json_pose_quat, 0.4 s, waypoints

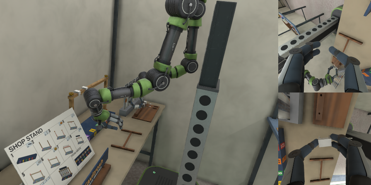R 351 -78 133, -12 -17 -98, -94 -30 17, 28, tips 0 -22 145, 12 23 147, -12 23 146. L 279 400 218, -61 -51 -61, 74 -8 -66, 22, tips 0 20 145, 12 -19 147, -12 -19 146. Base. Camera -123 1291 794, 30 -88 -36, -93 -36 10
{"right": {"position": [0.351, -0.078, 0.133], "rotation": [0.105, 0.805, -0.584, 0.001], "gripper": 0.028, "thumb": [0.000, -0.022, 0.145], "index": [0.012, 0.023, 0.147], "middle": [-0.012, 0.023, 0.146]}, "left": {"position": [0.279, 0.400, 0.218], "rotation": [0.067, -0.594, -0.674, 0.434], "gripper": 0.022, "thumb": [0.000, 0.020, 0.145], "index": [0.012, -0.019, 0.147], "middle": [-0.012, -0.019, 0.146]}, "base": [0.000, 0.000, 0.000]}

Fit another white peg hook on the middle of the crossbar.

{"right": {"position": [0.352, -0.074, 0.133], "rotation": [0.107, 0.805, -0.584, 0.003], "gripper": 0.014, "thumb": [0.000, -0.014, 0.142], "index": [0.012, 0.015, 0.145], "middle": [-0.012, 0.018, 0.145]}, "left": {"position": [0.279, 0.406, 0.216], "rotation": [0.066, -0.594, -0.673, 0.435], "index": [0.012, -0.019, 0.146]}, "base": [0.000, 0.001, 0.000]}
